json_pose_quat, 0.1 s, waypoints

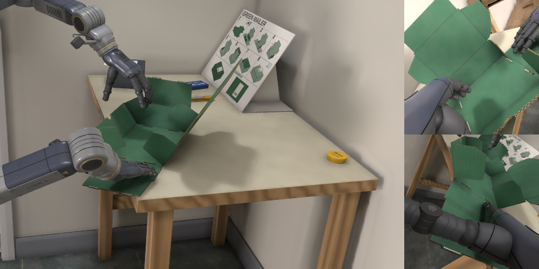R 420 -278 769, 13 9 -99, 74 65 16, 96, tips 122 1 32, 27 145 94, 4 157 98, -19 148 93, -40 123 85. L 522 9 899, 5 -3 -100, -69 72 -5, 96, tips 16 13 123, 21 -105 124, 4 -106 125, -13 -107 122, -28 -104 102. Base. Camera 99 -1253 1389, 43 81 -40, 90 -43 9
{"right": {"position": [0.420, -0.278, 0.769], "rotation": [0.038, 0.410, 0.909, 0.069], "gripper": 0.096, "thumb": [0.122, 0.001, 0.032], "index": [0.027, 0.145, 0.094], "middle": [0.004, 0.157, 0.098], "ring": [-0.019, 0.148, 0.093], "little": [-0.040, 0.123, 0.085]}, "left": {"position": [0.522, 0.009, 0.899], "rotation": [0.017, -0.372, 0.928, -0.021], "gripper": 0.096, "thumb": [0.016, 0.013, 0.123], "index": [0.021, -0.105, 0.124], "middle": [0.004, -0.106, 0.125], "ring": [-0.013, -0.107, 0.122], "little": [-0.028, -0.104, 0.102]}, "base": [0.000, 0.000, 0.000]}

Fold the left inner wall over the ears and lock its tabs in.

{"right": {"position": [0.420, -0.279, 0.760], "rotation": [0.021, 0.412, 0.910, 0.050], "thumb": [0.122, 0.001, 0.031], "index": [0.028, 0.139, 0.102], "middle": [0.003, 0.146, 0.110], "ring": [-0.018, 0.149, 0.093]}, "left": {"position": [0.522, 0.007, 0.853], "rotation": [0.023, -0.371, 0.928, -0.025], "little": [-0.029, -0.104, 0.102]}, "base": [0.000, 0.000, -0.001]}
